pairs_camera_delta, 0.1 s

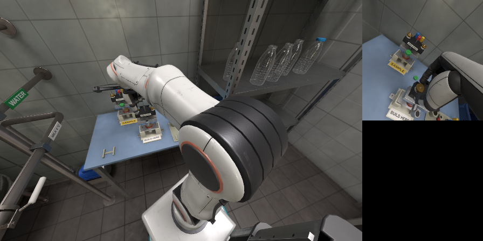R -255 -67 681, 0 71 70, -30 -67 68, 18, tips 21 39 176, 23 94 178, 8 62 106, -14 57 94, -31 55 84. Base. Camera 1461, 0 -71 -70

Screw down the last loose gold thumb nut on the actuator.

position x=+0 y=+0 z=+0 grip=-5 thumb thumb_x=+0 thumb_y=+4 thumb_z=+0 index index_x=-1 index_y=-4 index_z=+0 middle middle_x=+0 middle_y=+0 middle_z=+0 ring ring_x=+0 ring_y=+0 ring_z=+0 little little_x=+1 little_y=+0 little_z=+0 | base forward=+0 left=+0 turn_left=+0.0
